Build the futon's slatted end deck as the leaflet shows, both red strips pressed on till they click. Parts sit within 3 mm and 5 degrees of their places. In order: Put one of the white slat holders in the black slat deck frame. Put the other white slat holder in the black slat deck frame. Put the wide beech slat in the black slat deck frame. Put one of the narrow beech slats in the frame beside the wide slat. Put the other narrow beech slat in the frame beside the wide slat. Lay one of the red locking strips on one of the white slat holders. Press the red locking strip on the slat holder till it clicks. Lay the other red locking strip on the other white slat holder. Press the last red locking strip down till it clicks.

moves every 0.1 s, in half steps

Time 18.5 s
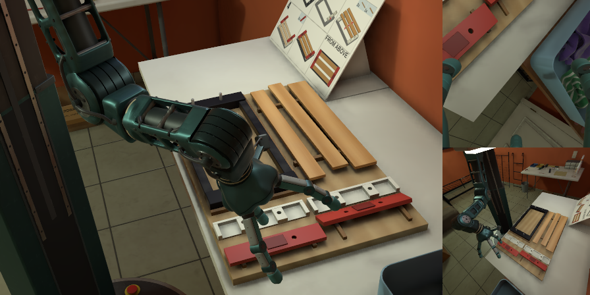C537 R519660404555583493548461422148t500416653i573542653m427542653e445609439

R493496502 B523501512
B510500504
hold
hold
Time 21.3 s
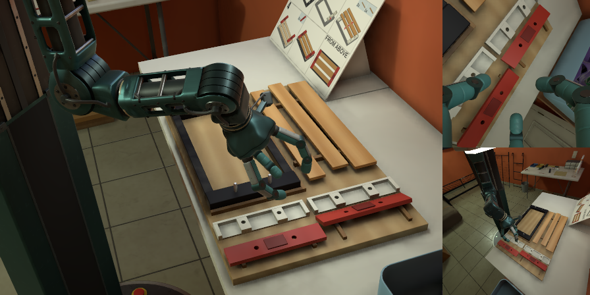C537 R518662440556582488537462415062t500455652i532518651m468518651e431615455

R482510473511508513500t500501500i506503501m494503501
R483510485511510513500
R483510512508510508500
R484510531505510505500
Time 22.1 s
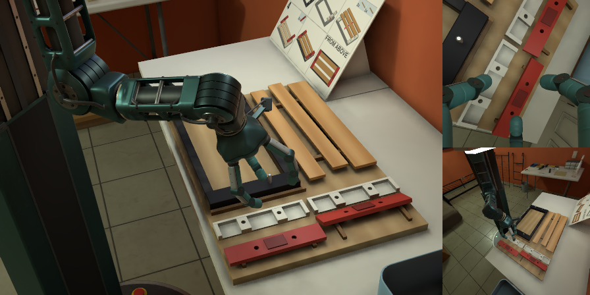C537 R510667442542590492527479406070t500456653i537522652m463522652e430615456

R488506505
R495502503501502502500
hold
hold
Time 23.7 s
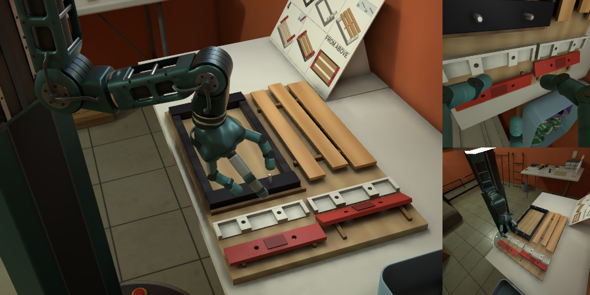C537 R504666444553584490583446484070t500456653i537522652m463522652e424615457

R492502498471450509500
R493502496470450511500
R493502496472450512500
R492504498472450514500
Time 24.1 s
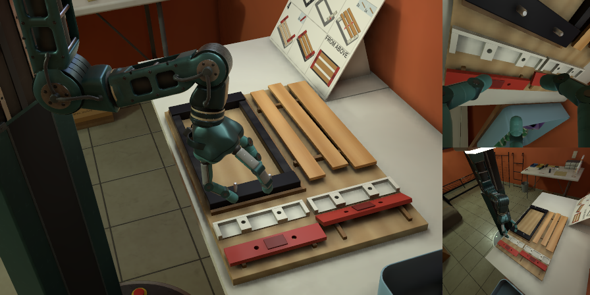C537 R502666443550586492584453528070t500456653i537522652m463522652e423615457

R494504500472448514500
R493504502474448514500
R495504503474448514500
R495504503476448515500
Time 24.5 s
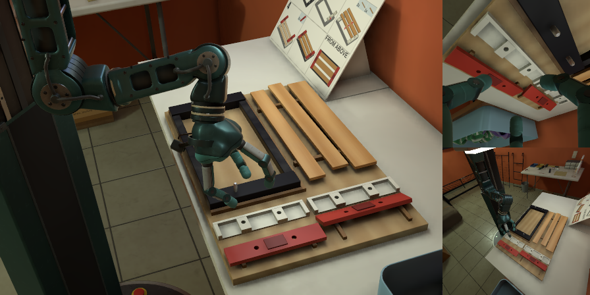C537 R501667443544589492570471566070t500456653i537522652m463522652e422615456

R495502503476446515500
R495502503478446513500
R493502502478446513500
R493502502480446514500
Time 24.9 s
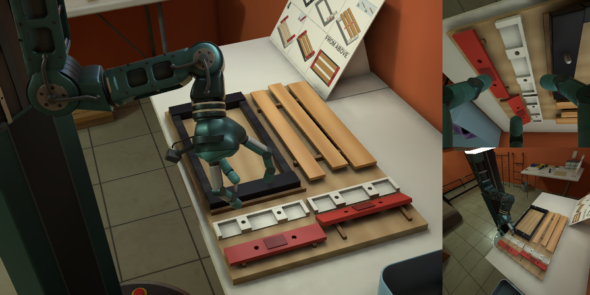C537 R500668444538592493539490591070t500456653i537522652m463522652e419614456

R496500501480446514500
R494502500482446514500
R494502500483444512500
R494502499485446511500
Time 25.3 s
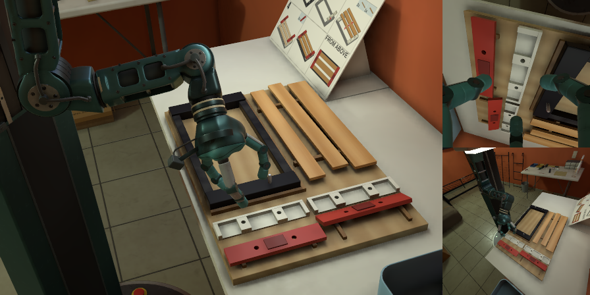C537 R498668444531595494499506600070t500456653i537522652m463522652e415614455

R494502499488456507500
R496500501489466503500
R496500501493480502500
hold
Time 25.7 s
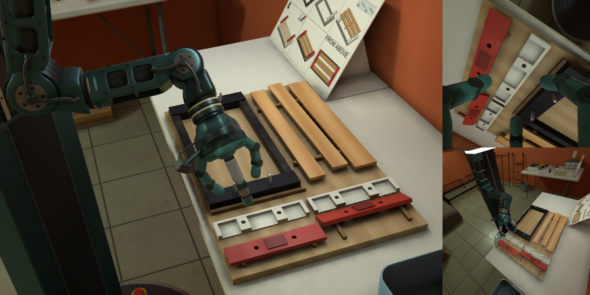C537 R497668444528596494473513595070t500456653i537522652m463522652e411613454

hold
hold
R502516500502500509500
R502534500505500520500
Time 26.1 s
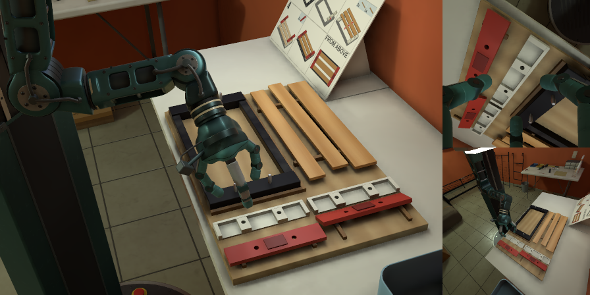C537 R497671444524597495472511595070t500456653i537522652m463522652e412613454

R504550501507500529500
R504560501506500534500
R504564501505500528500
R502558500503500519500
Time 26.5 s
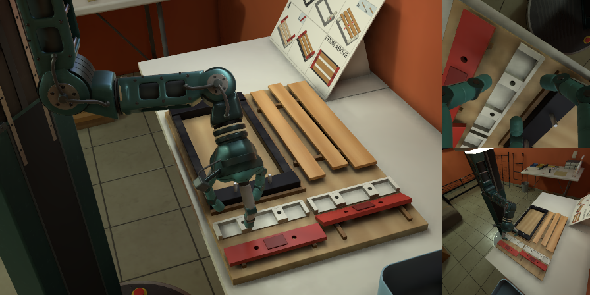C537 R497684444502600500471501596070t500456653i537522652m463522652e424615456

R500546502
R498530501
R498516500
hold
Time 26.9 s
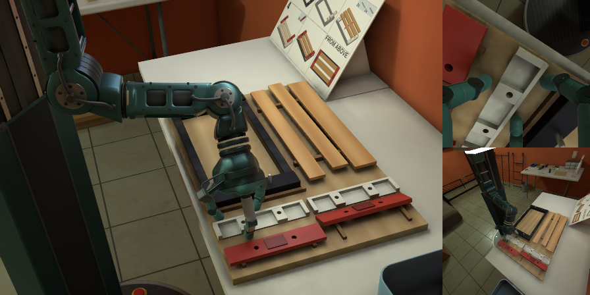C537 R497689444500600500471500596070t500456653i537522652m463522652e428615457

hold
hold
Rt500515500
hold
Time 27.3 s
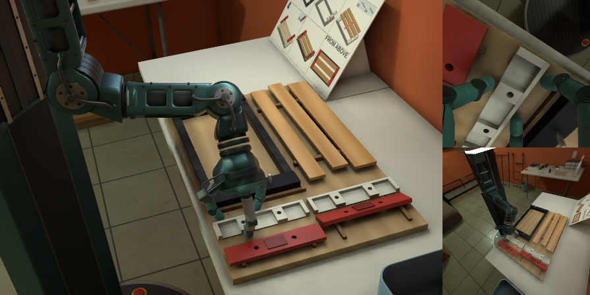C537 R497689444500600500471500596065t500464653i537522652m463522652e428615457

hold
Rt500506499
Rt500508499
Rt500510498
Rt500511497i499500500
Rt500512496m501500500
Rt500512495i498499500m502500500
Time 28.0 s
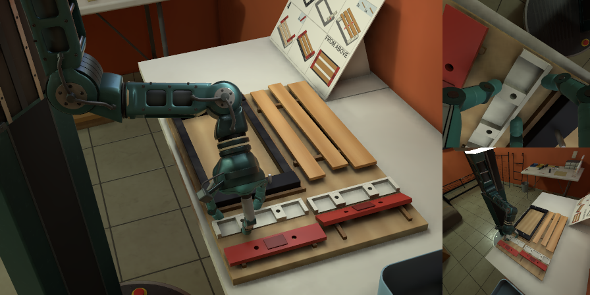C537 R497689444500600500471500596062t500470653i539522653m462522653e428615457

hold
hold
hold
R500484500
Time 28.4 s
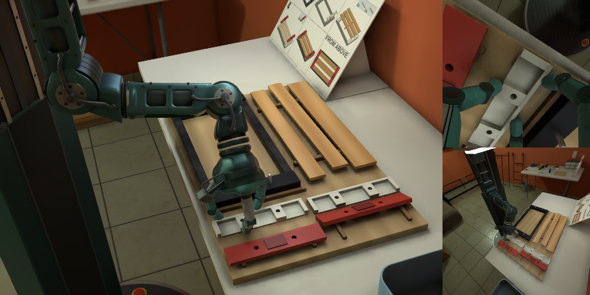C537 R497689444500600500471500596062t500470652i539522653m462522653e428615457

R500466500
R500448500
R500438500
R500440502
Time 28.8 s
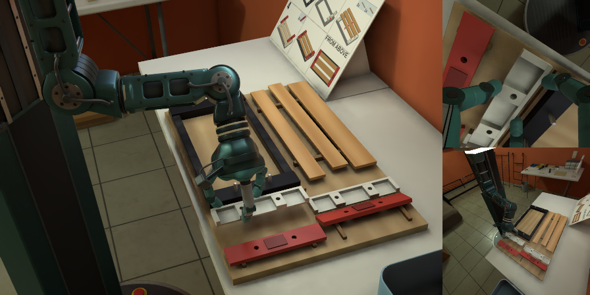C537 R497679444501600500471501596062t500470652i539522653m462522653e426615457

R500450502
R500472500
hold
hold
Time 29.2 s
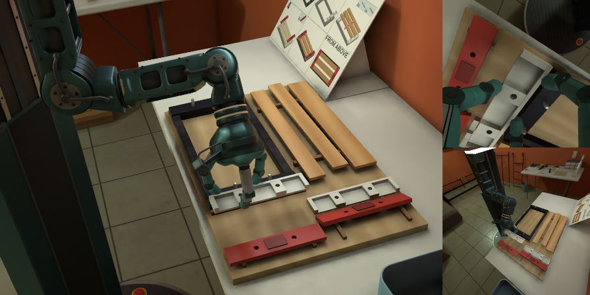C537 R497672444500600500471500596062t500470652i539522653m462522653e426615456

R505498503500514500500
R513498507500528500500
R529498515501540496500
R548496522502548492500
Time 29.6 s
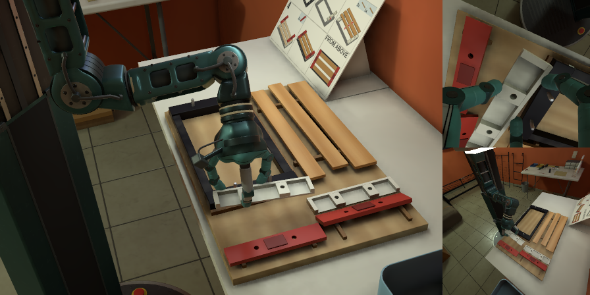C537 R500672446501600500489500599062t500470652i539522653m462522653e431615457

R566494525502554490500
R577492523505556489500
R582492520507558487500
R581492514510556486500
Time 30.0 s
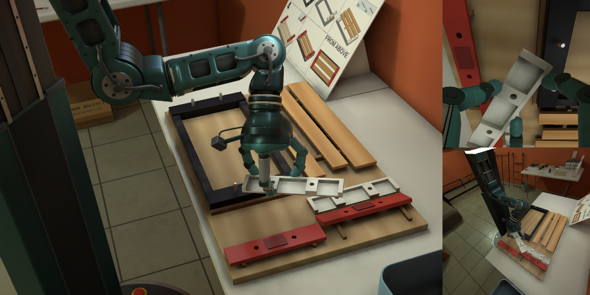C537 R515671451510600501529496596062t500470652i539522653m462522653e449612459

R575492506514556487500
R568494500517556490500
R560498498517556490500
R556500497516556492500
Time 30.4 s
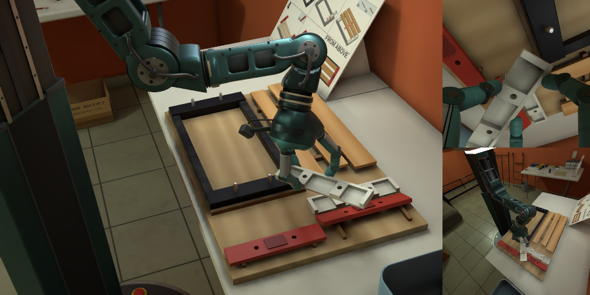C537 R531670453519598506565483574062t500470652i539522653m462522653e465607459

R549500502517556496500
R544502507517556498500
R537504517513556499500
R534502529510558502500
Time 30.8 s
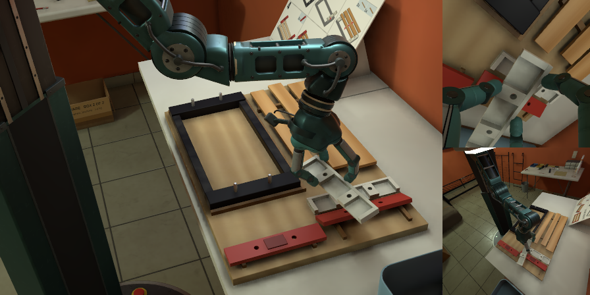C537 R540671454524597508589475539062t500470652i539522653m462522653e477600457

R529500542507558504500
R522498551505556505500
R513498557502556507500
R504500557500556508500
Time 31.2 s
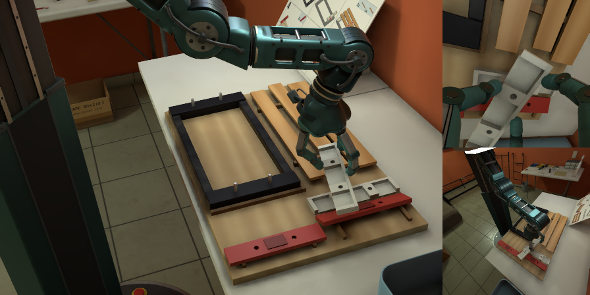C537 R545671465522598501598478498062t500471652i539522653m462522653e486592460

R491502553500556510500
R478504546500558508500
R463502534502558509500
R448502520504558509500
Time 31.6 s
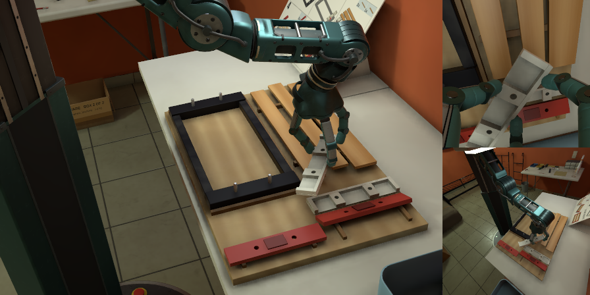C537 R540671475514599493589485458062t500471652i539522653m462522653e485593463

R434502500506556508500
R424502483508558508500
R417502471511558507500
R418502465511556507500
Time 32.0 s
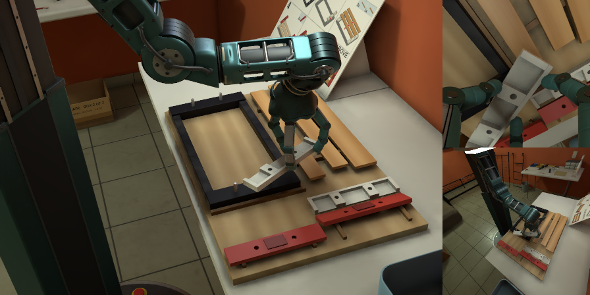C537 R525672472505600495564493424062t500471652i539522653m462522653e467605459

R430504466509552506500
R449508475507548506500
R472518487505536503500
R491524496501524502500
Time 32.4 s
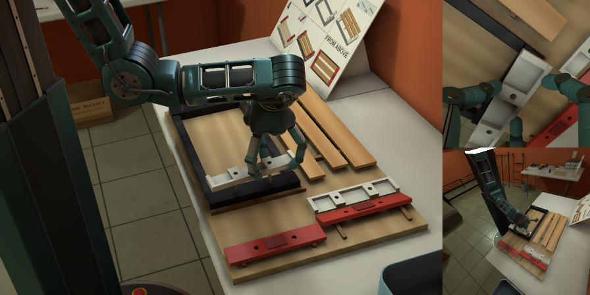C537 R513674467501600500535500406062t500471652i539522653m462522653e453611455

R500516500500512502500
R500506500500504500500
hold
hold
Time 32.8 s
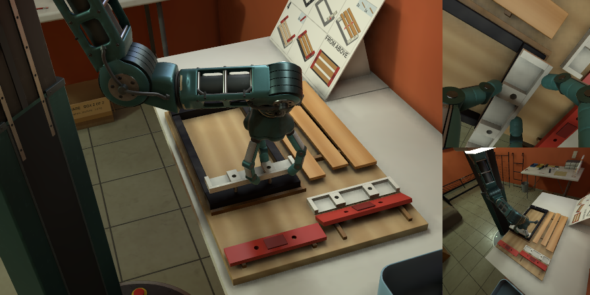C537 R513676467500600500529500404062t500471652i539522653m462522653e452611455

R502502500498500500500
R502508499
R502508499498500500500
R500508500
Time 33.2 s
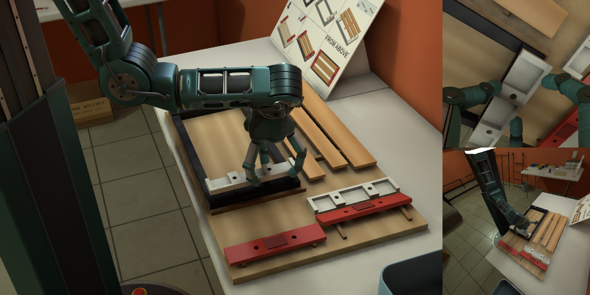C537 R513677467500600499529499404062t500471652i539522653m462522653e453611455

R500510500
R500514500
R500516500
R500518500
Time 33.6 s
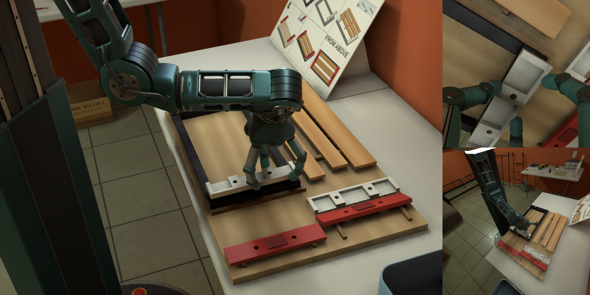C537 R513680467500600499529499404062t500471652i539522653m462522653e453611455

R500516500
R500514500
R500508500
hold
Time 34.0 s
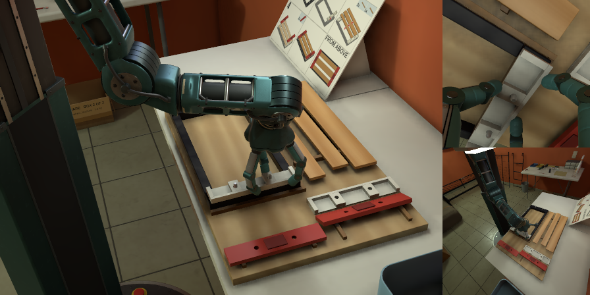C537 R513683467500600499529499404062t500471652i539522653m462522653e454611455

hold
Rt500487500
Rt500478499
R500500500t500478499
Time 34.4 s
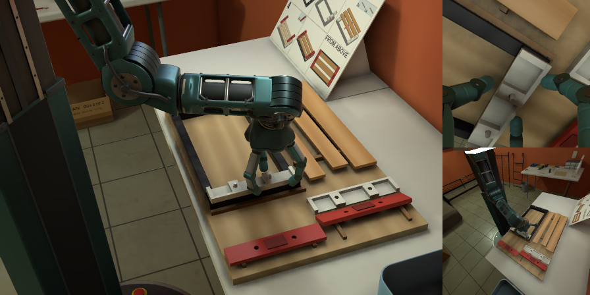C537 R513683466500600499529499404072t500454652i538522653m462522653e454611455

Rt500488499i499499500
Rt500502500i500499500m500499500
Rt500507501
hold
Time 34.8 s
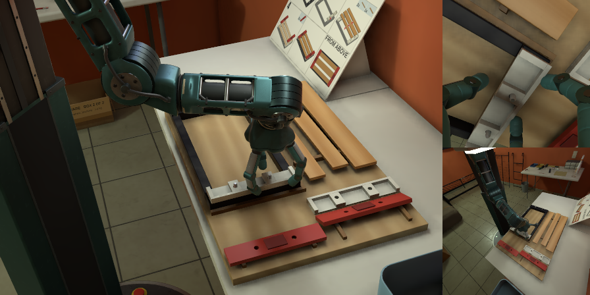C537 R513683466500600499529499404073t500453652i538522653m462522653e454611455

hold
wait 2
R500500498
R501494496
R502470499500498498500
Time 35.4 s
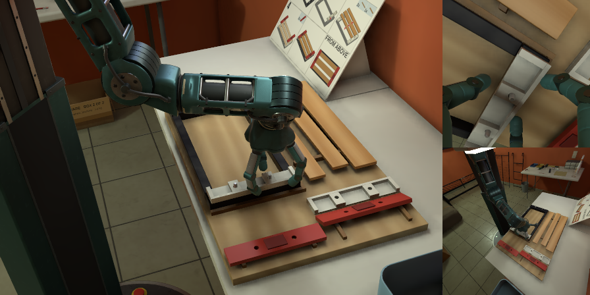C537 R513683466500600499529499404072t500455652i538522653m462522653e454611455

R508444502500494498500
R522434512500480494500t500501500
R538438520499464487500
R551462527498452483500
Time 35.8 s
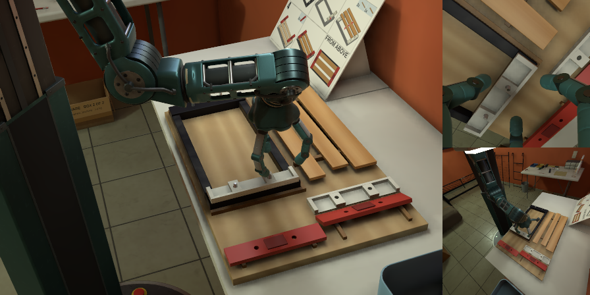C537 R518670468506600499543497410071t500455652i538522653m462522653e456610456

R558486533496448483500
R561498536494446482500
R560498533494444482500
R554498530492444484500
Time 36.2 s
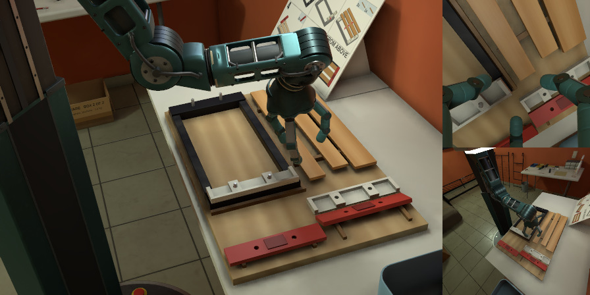C537 R531668476520598501573486434071t500456652i538522653m462522653e467606459

R551498525489446485500
R545498519487446486500
R536500511484444488500
R528502503484444490500
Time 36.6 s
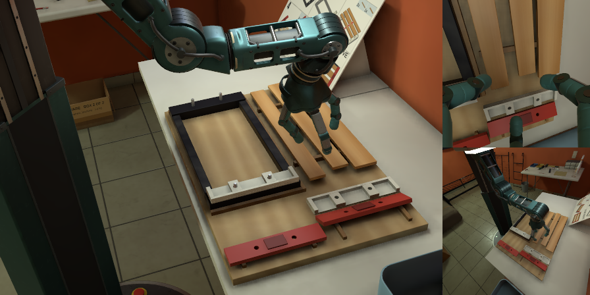C537 R541668480529596502592473470071t500456652i538522653m462522653e475600464

R519502497483444492500
R511502488481446493500
R504502483481446495500
R499500477480444497500
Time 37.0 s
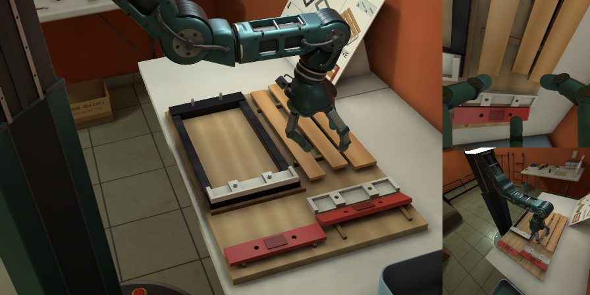C537 R544669478533594502594467513071t500456652i538522653m462522653e477599466

R496500474480444497500
R494500474480446499500
R494500474478446499500
R496500476478444499500
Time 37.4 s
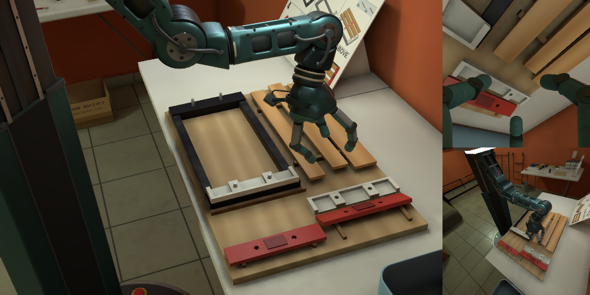C537 R543668472534594502579471554071t500456652i538522653m462522653e474601467

R497502479480446499500
R502500482480446497500
R508500485478446497500
R513500489479444495500
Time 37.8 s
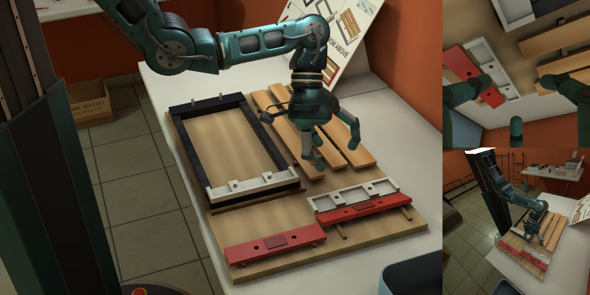C537 R544668468535594501550481585071t500456652i538522653m462522653e469604467

R514500493479446495500
R516500494479446493500
R517500496479446493500
R519500497477448492500
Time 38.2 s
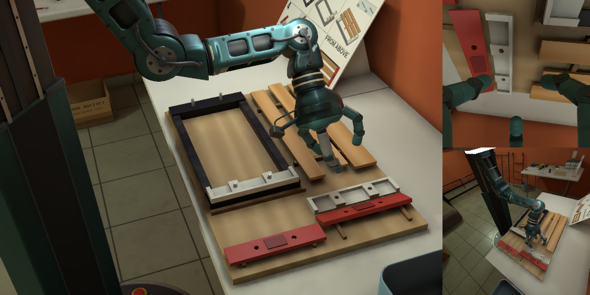C537 R547668467538592502511494599071t500456652i538522653m462522653e464607466

R519502497475448492500
R519502497475446492500
R516500494477448492500
R513498491475448492500
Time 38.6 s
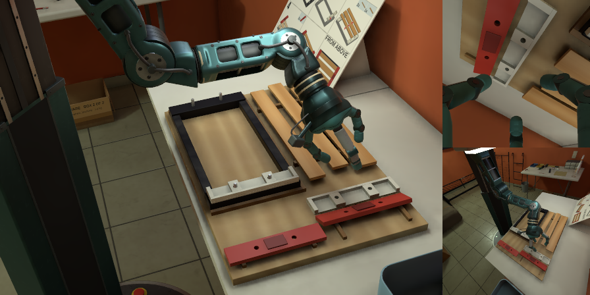C537 R552669466543590501472512595071t500456652i538522653m462522653e459609465

R509500488475448494500
R508500485474448496500
R506500483474448496500
R504500483474448496500
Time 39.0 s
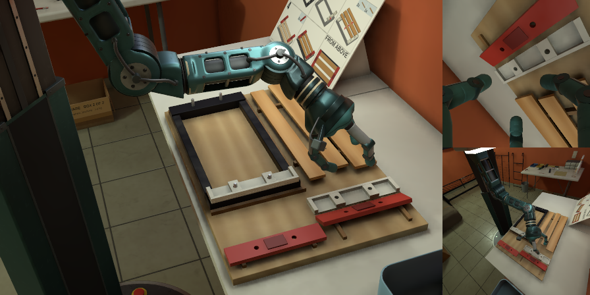C537 R553669463545589501439530573071t500456652i538522653m462522653e453611462

R503500480474450498500
R502502482473450500500
R506500485474452498500
R507500487478458499500
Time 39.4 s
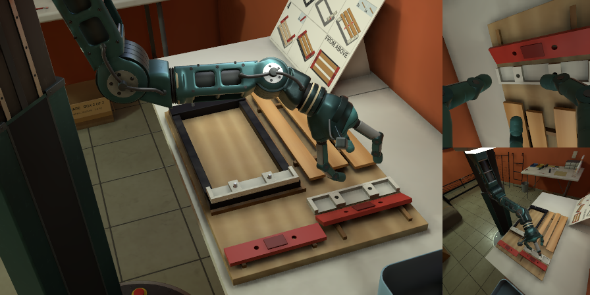C537 R554669459546589501418542539071t500456652i538522653m462522653e449612459

R508500492484468500500
R505500495490482500500
hold
R500500500
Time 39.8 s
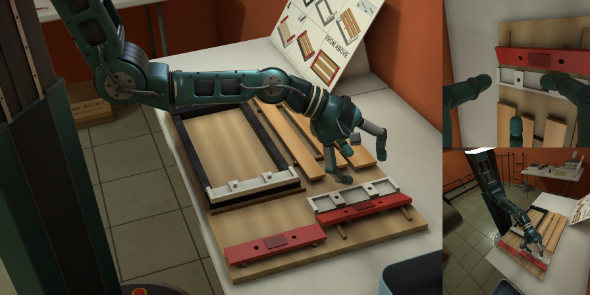C537 R556669458546589500414545522071t500456652i538522653m462522653e449612458

hold
R500498500
hold
Re496510499
Re496520501
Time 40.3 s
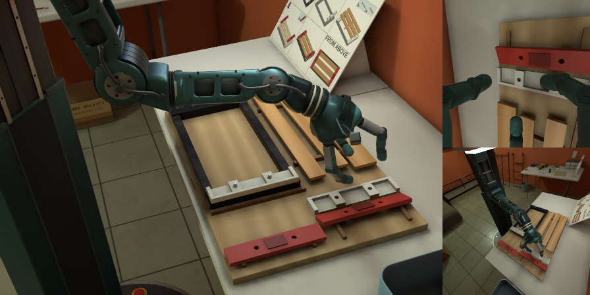C537 R556668458546589501414545523071t500456652i538522653m462522653e449613458

Re494528500
R500496500e494532500
Re496536501
Re496538499
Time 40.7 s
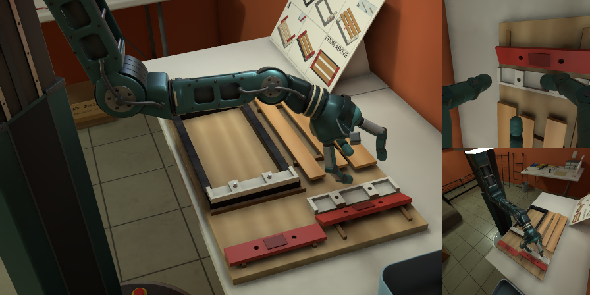C537 R556668458546589501414545523071t500456652i538522653m462522653e448620458

Re498540500
Re500542500
R500500500e500542500
Re502540500
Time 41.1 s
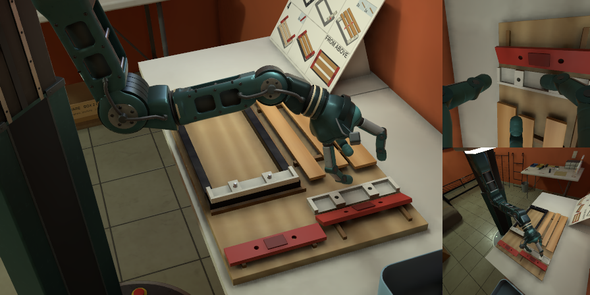C537 R555668458546589500414545523071t500456652i538522653m462522653e448629458

Re504536501
Re504532501
Re504528501
R502502500e504522501
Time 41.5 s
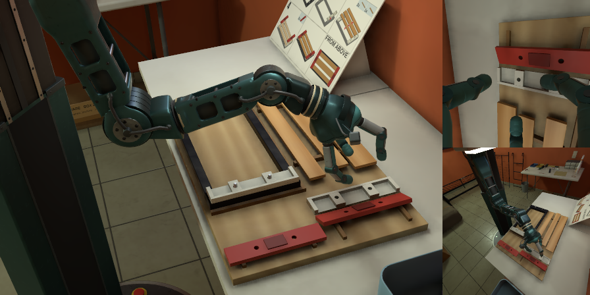C537 R555668458546589501414545523071t500456652i538522653m462522653e448636458

Re502516500
R500500500
hold
hold
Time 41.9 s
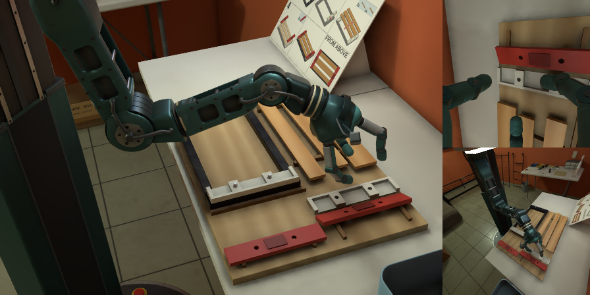C537 R556668458546589501414545523071t500456652i538522653m462522653e449638458

hold
R502514500501500513500
R504526501500500525500
R506538500501500539500
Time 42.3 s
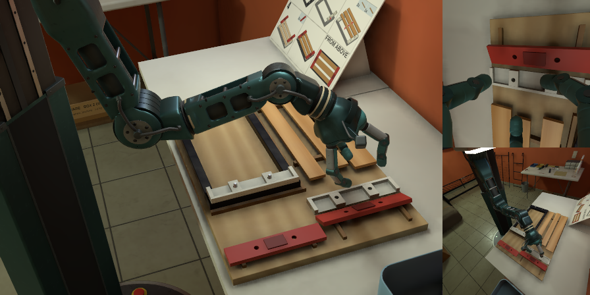C537 R556672458535594500409534523071t500456652i538522653m462522653e453637458

R506548501500500549500
R506552501500500549500
R504552501500500543500
R500546500500500527500
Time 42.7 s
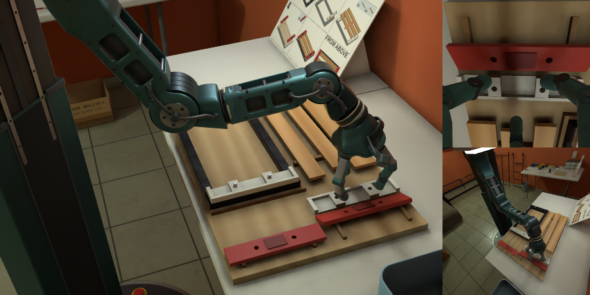C537 R556684459502600500403502523071t500456652i538522653m462522653e470629459

R498536501500500510500
R496520509
R496506517
R497502512
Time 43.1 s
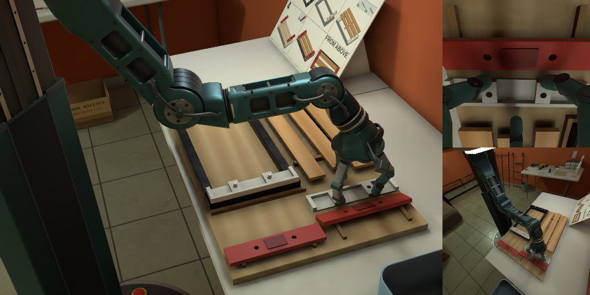C537 R555687461500600500403500523071t500456652i538522653m462522653e472628460

R500504500
R501510496
R500512498
R500508498
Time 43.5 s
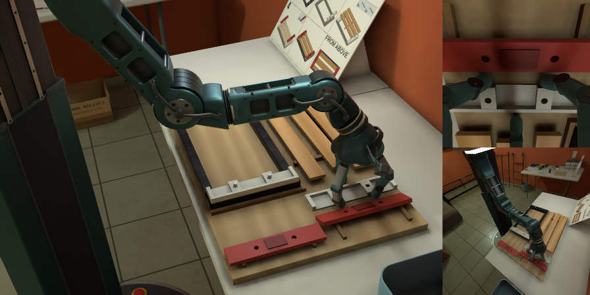C537 R555689460500600500403500523071t500456652i538522653m462522653e472628460

hold
hold
hold
Rm512493500
hold
